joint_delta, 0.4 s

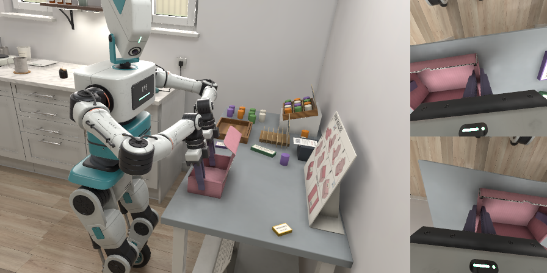R joints 81 36 -88 117 -110 87 -100, 428 -112 901, 21 1 -98, -1 100 1, 13. L joints 75 32 -84 116 -115 92 -97, 424 95 890, 22 0 -98, -1 100 0, 9. Torso joints 373. Base. Camera 623 -1055 1554, -19 89 -42, 97 24 7

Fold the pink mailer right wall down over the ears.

R480497481489473483496495 L502498502493508502494496 T499 B500500500
